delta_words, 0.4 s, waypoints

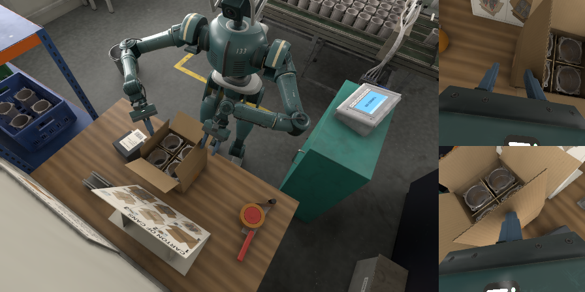R -262 899 611, 35 70 -63, -87 0 -49, 0. L -9 901 534, -35 78 -52, -83 0 55, 49. Base. Camera 1099, 4 85 52, 100 -4 0

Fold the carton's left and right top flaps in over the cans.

R right 42 down 31 near 27 tipaway 6 tipleft 3 L left 53 down 28 away 33 tipaway 7 tipright 4 open 1 B500500500
